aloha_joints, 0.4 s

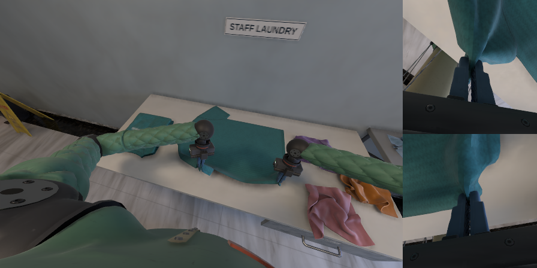R joints 65 59 -96 118 77 -79 62, 538 -275 872, -26 0 -97, 0 -100 0, 4. L joints 39 43 -64 128 68 -105 107, 478 128 932, -25 1 -97, 50 -85 -14, 6. Torso joints 832. Base. Head 16 49. Camera 137 20 1587, 62 18 -76, 28 -96 0
[0.680, 0.758, -1.120, 2.227, 1.193, -1.827, 1.861, 0.05, 1.129, 1.023, -1.683, 2.066, 1.351, -1.378, 1.074, 0.03, 0.832, 0.000, 0.000, 0.000, 0.285, 0.858]

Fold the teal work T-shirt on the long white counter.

[0.934, 0.756, -1.262, 2.082, 1.475, -1.778, 1.832, 0.07, 1.169, 0.975, -1.659, 1.958, 1.525, -1.477, 0.989, 0.01, 0.832, 0.000, 0.000, 0.000, 0.285, 0.858]
